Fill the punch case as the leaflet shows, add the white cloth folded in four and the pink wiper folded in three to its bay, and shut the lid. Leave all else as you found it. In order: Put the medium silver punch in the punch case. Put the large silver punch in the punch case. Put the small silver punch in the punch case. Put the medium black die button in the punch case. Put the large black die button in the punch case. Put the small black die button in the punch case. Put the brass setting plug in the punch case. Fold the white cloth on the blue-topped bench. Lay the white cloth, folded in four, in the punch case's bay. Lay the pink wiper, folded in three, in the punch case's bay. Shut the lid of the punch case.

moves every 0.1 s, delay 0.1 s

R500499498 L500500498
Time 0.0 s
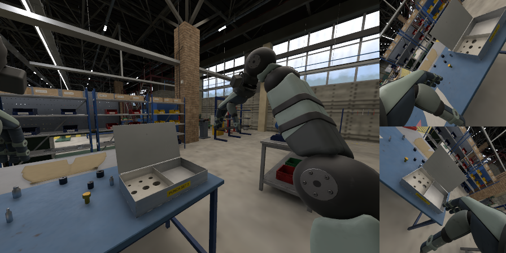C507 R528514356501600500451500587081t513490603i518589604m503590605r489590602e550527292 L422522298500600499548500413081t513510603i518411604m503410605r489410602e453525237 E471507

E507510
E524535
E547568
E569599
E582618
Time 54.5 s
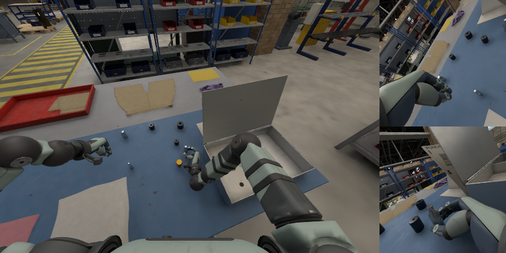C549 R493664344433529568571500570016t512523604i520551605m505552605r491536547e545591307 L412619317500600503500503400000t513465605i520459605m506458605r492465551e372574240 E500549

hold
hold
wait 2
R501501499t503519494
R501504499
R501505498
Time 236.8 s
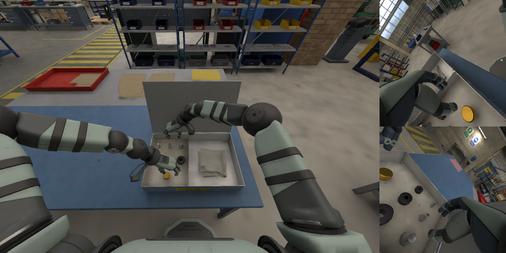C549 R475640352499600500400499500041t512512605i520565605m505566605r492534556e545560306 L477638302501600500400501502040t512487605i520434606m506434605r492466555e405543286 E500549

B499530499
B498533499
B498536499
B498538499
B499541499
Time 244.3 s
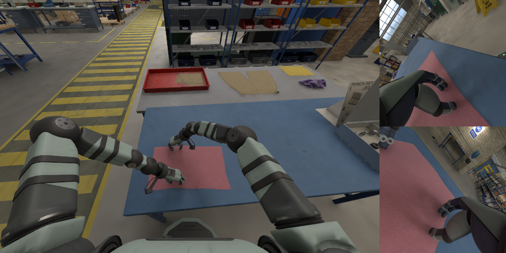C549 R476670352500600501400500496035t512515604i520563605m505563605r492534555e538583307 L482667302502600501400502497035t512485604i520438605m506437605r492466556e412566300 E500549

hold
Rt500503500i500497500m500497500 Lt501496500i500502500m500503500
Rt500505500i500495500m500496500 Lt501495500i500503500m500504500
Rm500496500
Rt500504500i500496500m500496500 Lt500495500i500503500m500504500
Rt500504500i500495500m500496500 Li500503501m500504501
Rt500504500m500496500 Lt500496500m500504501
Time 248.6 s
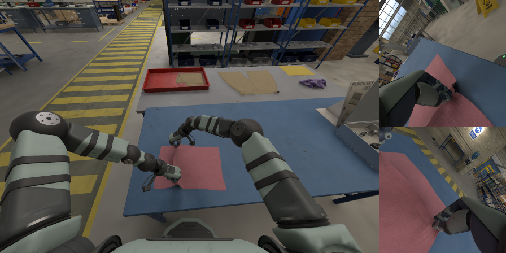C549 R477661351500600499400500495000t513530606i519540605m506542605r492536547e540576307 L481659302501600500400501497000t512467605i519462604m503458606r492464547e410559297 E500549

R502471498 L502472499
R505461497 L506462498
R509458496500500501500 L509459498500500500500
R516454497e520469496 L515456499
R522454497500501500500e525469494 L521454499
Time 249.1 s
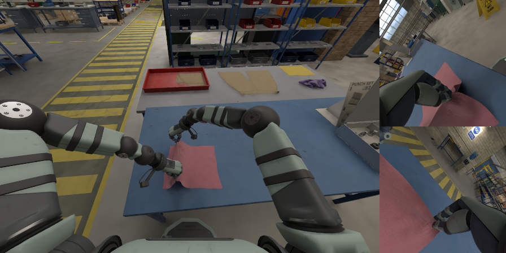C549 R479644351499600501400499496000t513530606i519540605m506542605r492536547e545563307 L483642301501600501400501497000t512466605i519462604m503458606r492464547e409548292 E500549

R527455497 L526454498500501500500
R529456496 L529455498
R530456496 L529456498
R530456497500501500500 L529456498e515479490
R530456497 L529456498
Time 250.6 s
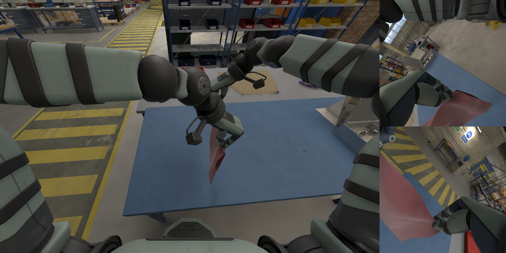C549 R522577349499600501400499500000t513530606i519540605m506542605r492536547e576526283 L524577299499600501400499500000t512466605i519462604m503458606r492464547e433514275 E500549

hold
R498499499
hold
L499499498
hold
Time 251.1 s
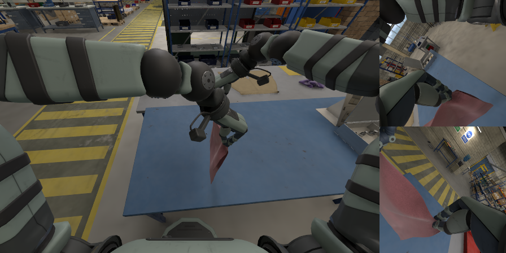C549 R524576349499600501400499500000t513530606i519540605m506542605r492536547e577525282 L525575299499600500400499501000t512466605i519462604m503458606r492464547e435514274 E500549

R499500498 L499499498
R498500498 L498499498
hold
R498499498
hold
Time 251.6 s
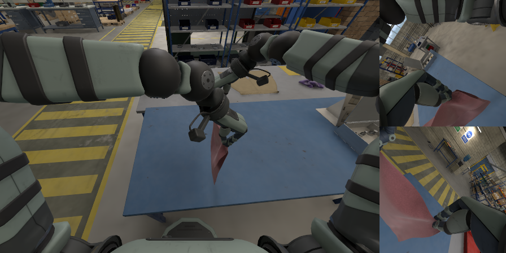C549 R523576348499600501400499500000t513530606i519540605m506542605r492536547e576525282 L524575298499600501400499501000t512466605i519462604m503458606r492464547e435514274 E500549

hold
hold
hold
B500497500
B500494500
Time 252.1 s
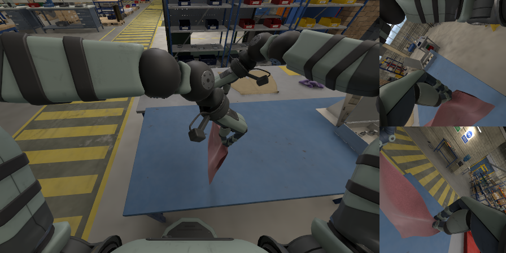C549 R523576348499600501400499500000t513530606i519540605m506542605r492536547e576525282 L524575298499600501400499501000t512466605i519462604m503458606r492464547e434514274 E500549

B500490500
B501487500
B501484501
L501500499 B501481501
B501478501
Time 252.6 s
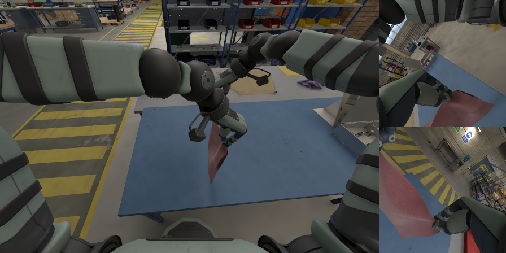C549 R523576348499600501400499500000t513530606i519540605m506542605r492536547e576525282 L524575298499600501400499501000t512466605i519462604m503458606r492464547e434514274 E500549

B501475500
B501472501
B501469501
B501467501
B501464501
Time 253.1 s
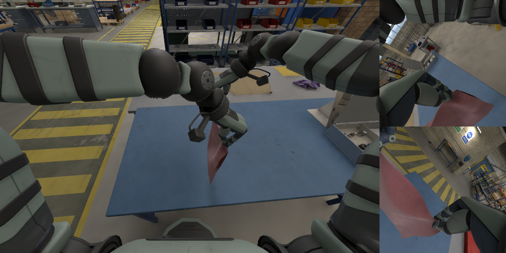C549 R523576348499600501400499500000t513530606i519540605m506542605r492536547e575525282 L524575298499600501400499501000t512466605i519462604m503458606r492464547e433514274 E500549

B501461501
B501458501
B502456501
B502454501
B502452501
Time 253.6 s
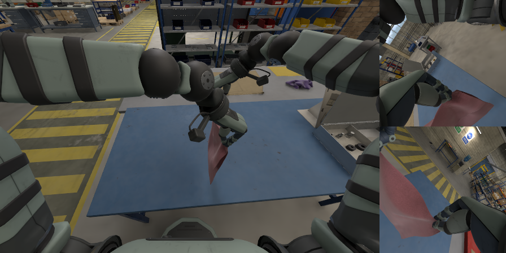C549 R523576348499600501400499500000t513530606i519540605m506542605r492536547e574525282 L524575298499600501400499501000t512466605i519462604m503458606r492464547e432514274 E500549

B502450502
B502447502
B502445502
B502443501
B502442501
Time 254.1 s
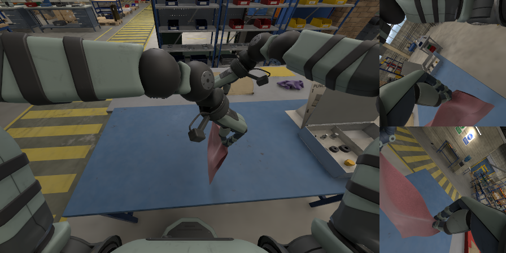C549 R523576348499600501400499500000t513530606i519540605m506542605r492536547e574525282 L524575298499600501400499501000t512466605i519462604m503458606r492464547e432514274 E500549

B502441501
B503439502
B503437502
B502436502
B502435502
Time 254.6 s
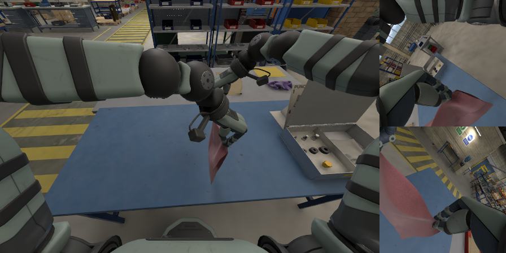C549 R523576348499600501400499500000t513530606i519540605m506542605r492536547e573525282 L524575298499600501400499501000t512466605i519462604m503458606r492464547e431514274 E500549

B503434502
B503433502
B502432502
B502432502
B503431502
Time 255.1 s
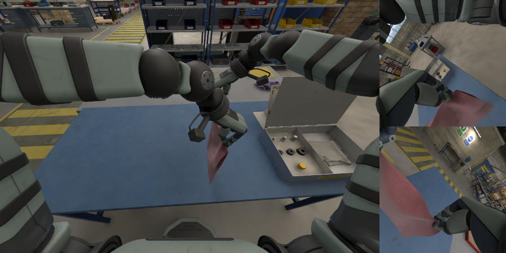C549 R523576348499600501400499500000t513530606i519540605m506542605r492536547e573525282 L524575298499600501400499501000t512466605i519462604m503458606r492464547e431514274 E500549

B503431502
B502431502
B502431502
B503431502
B503432502
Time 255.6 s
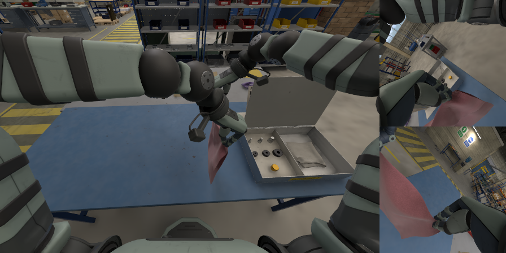C549 R523576348499600501400499500000t513530606i519540605m506542605r492536547e573525282 L524575298499600501400499501000t512466605i519462604m503458606r492464547e431514274 E500549

B503432502
B502432501
B502433501
B502435502
B503435502
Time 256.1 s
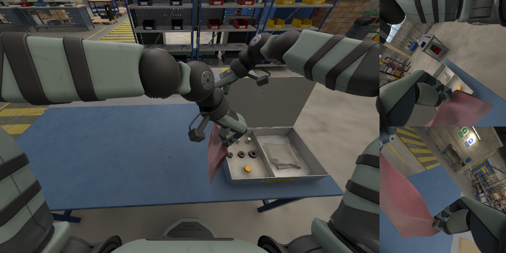C549 R523576348499600501400499500000t513530606i519540605m506542605r492536547e573525282 L524575298499600501400499501000t512466605i519462604m503458606r492464547e431514274 E500549

B503436502
B503438502
B502439502
B502440502
B502442502
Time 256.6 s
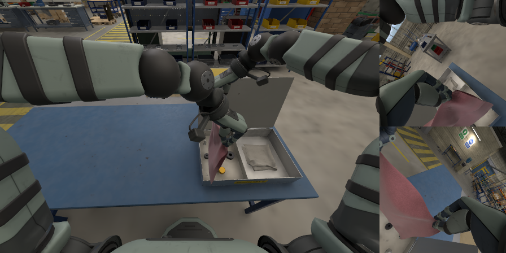C549 R523576348499600501400499500000t513530606i519540605m506542605r492536547e573525282 L524575298499600500400499501000t512466605i519462604m503458606r492464547e431514273 E500549

B502444501
B502446501
B502448501
B502450502
B502452502
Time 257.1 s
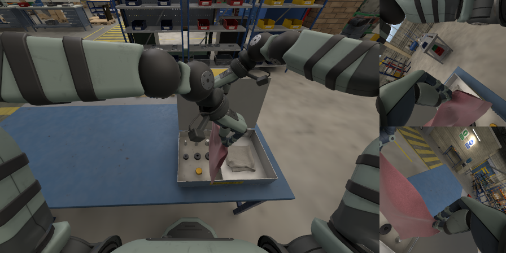C549 R523576348499600501400499500000t513530606i519540605m506542605r492536547e573525282 L524575298499600501400499501000t512466605i519462604m503458606r492464547e431514274 E500549

B502454501
B501456501
B501459501
B501462501
B502465501
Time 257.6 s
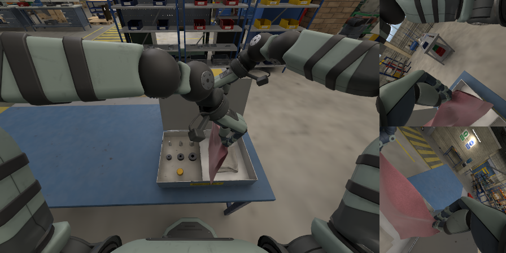C549 R523576348499600501400499500000t513530606i519540605m506542605r492536547e574525282 L524575298499600501400499501000t512466605i519462604m503458606r492464547e432514274 E500549

B502467501
B501470501
B501473501
B501476501
B501478500
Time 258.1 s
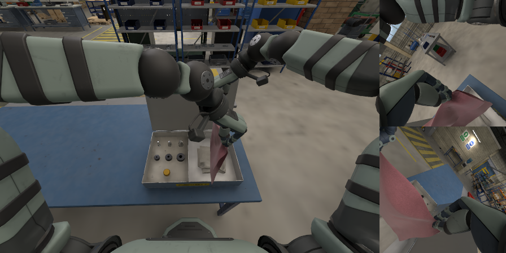C549 R523576348499600501400499500000t513530606i519540605m506542605r492536547e575525282 L524575298499600501400499501000t512466605i519462604m503458606r492464547e433514274 E500549

B500482500
B500485501
B500488501
B501491500
B501494500
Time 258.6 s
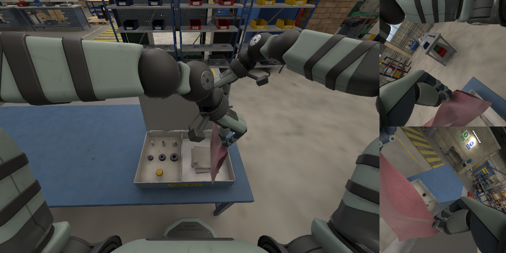C549 R523576348499600501400499500000t513530606i519540605m506542605r492536547e576525282 L524575298499600501400499501000t512466605i519462604m503458606r492464547e433514274 E500549

hold
hold
hold
hold
hold
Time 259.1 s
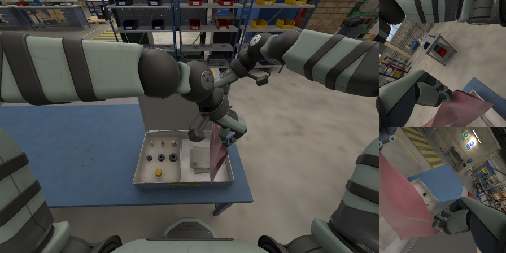C549 R523576348499600501400499500000t513530606i519540605m506542605r492536547e577525282 L524575298499600501400499501000t512466605i519462604m503458606r492464547e434514274 E500549

hold
hold
hold
hold
hold
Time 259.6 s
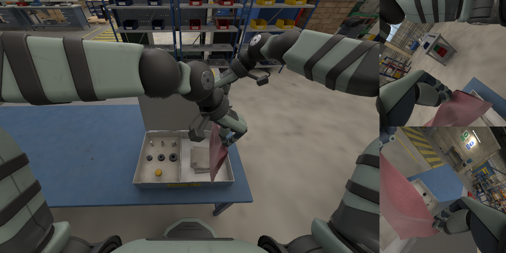C549 R523576348499600501400499500000t513530606i519540605m506542605r492536547e576525282 L524575298499600501400499501000t512466605i519462604m503458606r492464547e434514274 E500549

R502501512500499500500 L504501512500499500500
R506505526500498499500 L509505524500498500500
R507517529 L510518527
R504528523499499500500 L506530522501499500500
R499534511500499500500 L501535510
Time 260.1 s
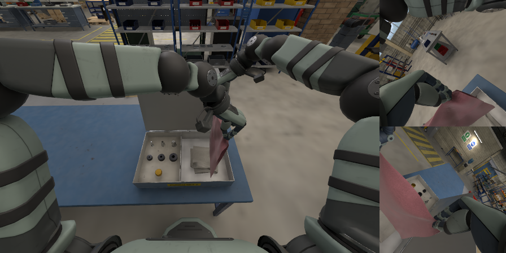C549 R526581358500600500400500498000t513530606i519540605m506542605r492536547e572530289 L528580308499600500400499499000t512466605i519462604m503458606r492464547e439516278 E500549

R494536501 L495535500
R491535496 L490535495
R488534496 L487534496
R484532498 L483533499
R479531500 L479531500
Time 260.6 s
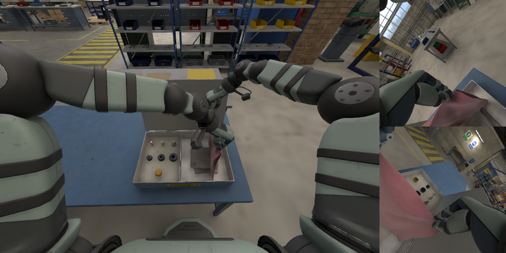C549 R522600360500600501400500497000t513530606i519540605m506542605r492536547e571537295 L524599309499600501400499499000t512466605i519462604m503458606r492464547e440522285 E500549

R476528500 L476528499e484513511
R475527498 L475527498e483513510
R475526497 L475527497
R475527497 L476527497
R476527498 L476527498
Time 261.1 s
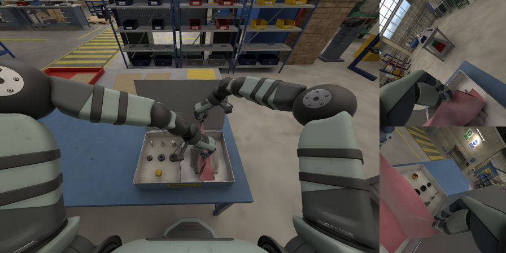C549 R509616359500600501400500497000t513530606i519540605m506542605r492536547e565543299 L512615309500600501400500499000t512466605i519462604m503458606r492464547e433528289 E500549

R477527498 L475528498
R476526499 L475527498
R477527499 L477527498
R482528498 L482528498
R489528498 L489529498
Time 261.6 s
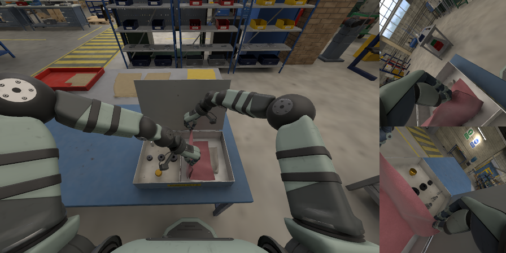C549 R497631359500600500400500497000t513530606i519540605m506542605r492536547e557552304 L500629308500600501400500499000t512466605i519462604m503458606r492464547e425535292 E500549

R505524499 L505525499
R520521499 L519521500
R528519499 L527519499
R528519499 L528518499
R525518499 L526518499500500500500
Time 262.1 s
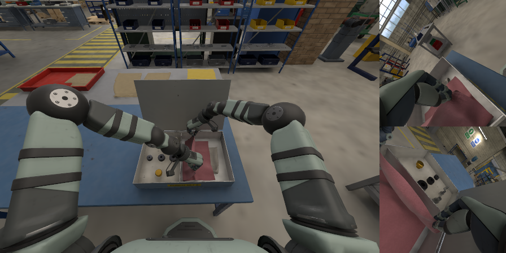C549 R503643359500600501400500497000t513530606i519540605m506542605r492536547e558560306 L506642309500600501400500499000t512466605i519461604m503458606r492464547e431544299 E500549

R522517499 L523518499
R521517499 L521517499
R520517499 L521517499e518521508
R521517499 L521517499
R521518499 L520517500
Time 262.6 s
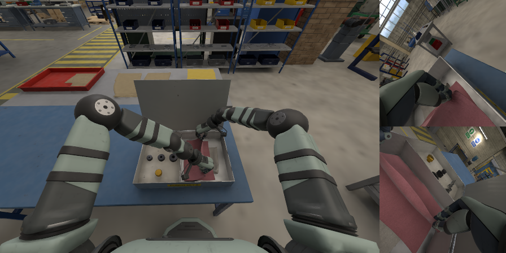C549 R515653359500600501400500497000t513530606i519540605m506542605r492536547e563565306 L518652309500600500400500499000t512466605i519461604m503458606r492464547e443553304 E500549

R520517500 L520517500
R519517499 L519517499
R518515499 L517516499
R515513499 L515513499
R508507499 L508507499
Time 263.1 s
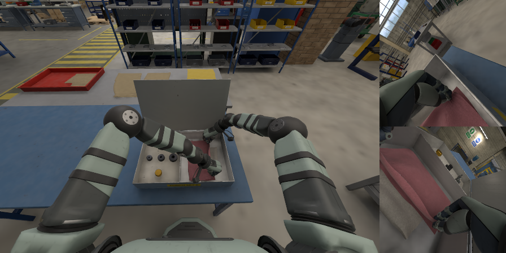C549 R526663360500600501400500497000t513530606i519540605m506542605r492536547e567572306 L528661309500600500400500498000t512466605i519461604m503458606r492464547e453562306 E500549

L502502499
R499499499
hold
hold
hold
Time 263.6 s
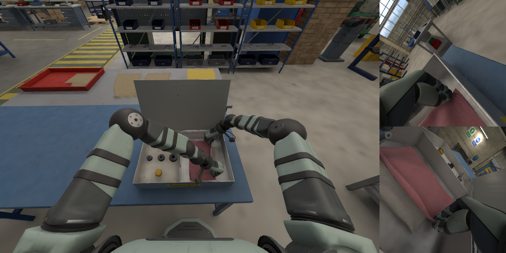C549 R527664360500600501400500497000t513530606i519540605m506542605r492536547e568574306 L530662309500600500400500498000t512466605i519461604m503458606r492464547e456565306 E500549

hold
L499499500
R499498499
L499500500
hold
hold
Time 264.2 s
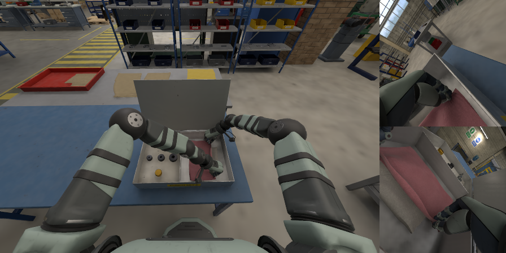C549 R527664360500600501400500497000t513530606i519540605m506542605r492536547e568574306 L530662310500600500400500498000t512466605i519461604m503458606r492464547e456565306 E500549

hold
Rt501514496i499496499m499497498 Lt501490496i500501500m501506497
Rt500502499i501508502m499508500r500499503 Lt501502499i502488503m502495500r500501503
Rt500488499i502519501m500519500r500500506 L499499499t500516500i503478502m502481500r500502506
Rt500482499i501521501m500522500r500498508 Lt500521500i501477501m501478499r500501506
Ri500518499m500517500 Li500482498m501481499r500501505
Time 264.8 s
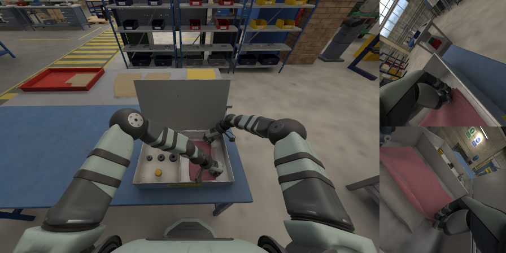C549 R527664360500600501400500497013t513526605i521551606m506554605r492535551e568574306 L530662310500600500400500498012t513473605i521448607m505448606r492465551e456565306 E500549

Ri499511499 Li499490498m500491499r500501503
Ri499505499 Lr500501502
hold
hold
hold
R501499499 L501499499
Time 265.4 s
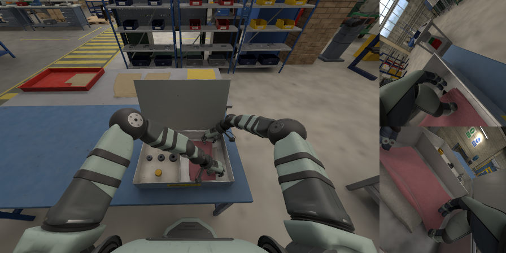C549 R527664360500600501400500497040t513513604i520566605m506566605r492534555e568574306 L530662310500600500400500498040t513487604i520435605m505434605r492466555e456565306 E500549

R505499499 L505498499
R507498498 L508498499
R508498498 L509498499
R508498499 L509498499
R508498499 L508497499
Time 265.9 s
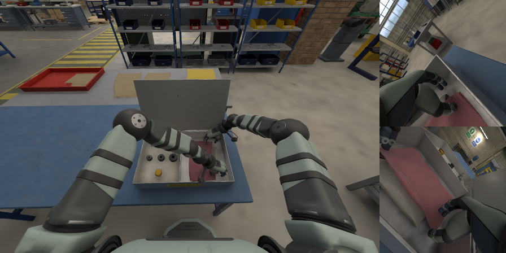C549 R530664360500600501400500497041t513513604i520566605m506566605r492534555e569574306 L533662310500600500400500498040t513487604i520435605m505434605r492466555e458565306 E500549

R506494499 L505492499
R503489498 L502483500
R500479498 L499472499
R498469498e505481497 L497461499
R496461498e507477495 L494456501500499499500
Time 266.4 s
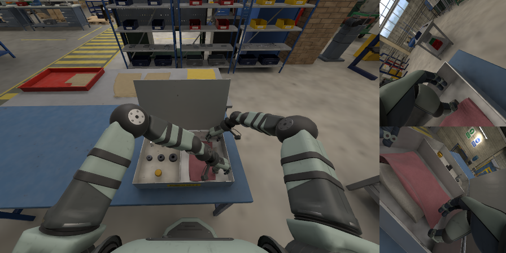C549 R533657360500600501400500497041t513513604i520566605m506566605r492534555e571570305 L535653310500600500400500499040t513487604i520435605m505434605r492466555e459560304 E500549

R494458497 L490455503500498499500
R493459497500503500500 L482459509500494500500e475473493
R490463496499509500500 L471464518500487500500
R487467495499513500500 L463467524499482500500
R485470494500516500500 L459469526499481500500
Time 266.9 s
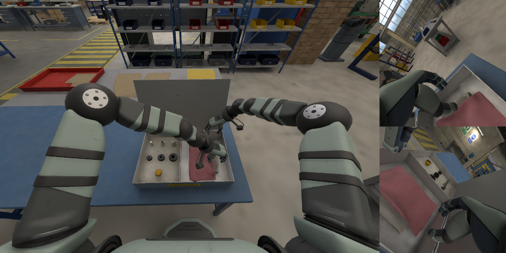C549 R529637359500600500400500506041t513513604i520566605m506566605r492534555e575555301 L526632316501600501401501485040t513487604i520435605m505434605r492466555e447544300 E500549

R484472493500517500500 L458470526500481500500
R485472492500517500500 L459471526500481500500
R485472493500517500500 L459470527500481500500
R485472493500518500500 L459470527500481500500
R485473493500518500500 L459471527500481501500
